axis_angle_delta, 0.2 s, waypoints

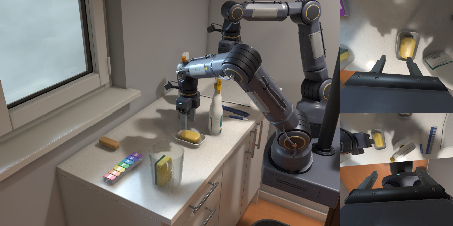R 370 72 317, 0 0 -100, 0 -100 0, 110. L 460 223 117, -2 1 -100, 1 -100 -1, 60. Camera -128 1298 813, 47 -75 -47, -85 -53 0

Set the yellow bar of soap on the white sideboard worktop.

right position: 0.0 0.0 0.0; rotation: 0.86 -0.50 0.07 0.1
left position: 0.9 -3.7 -2.8; rotation: 0.07 -1.00 0.00 1.1
